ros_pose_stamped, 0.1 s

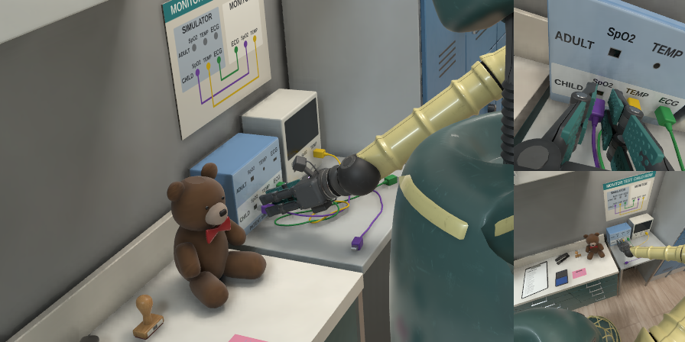R 867 -102 70, 79 45 -42, 50 -87 0, 18. Base. Camera -629 703 905, 81 -42 -41, -50 -86 -10
pose: {position: {x: 0.8671, y: -0.1020, z: 0.0702}, orientation: {x: -0.812, y: -0.218, z: -0.522, w: 0.139}}
gripper: {position: 0.0179}
base: {forward: 0.0000, left: 0.0000, turn_left: 0.000}

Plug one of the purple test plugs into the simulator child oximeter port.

pose: {position: {x: 0.8711, y: -0.0989, z: 0.0713}, orientation: {x: -0.812, y: -0.218, z: -0.523, w: 0.139}}
gripper: {position: 0.0000}
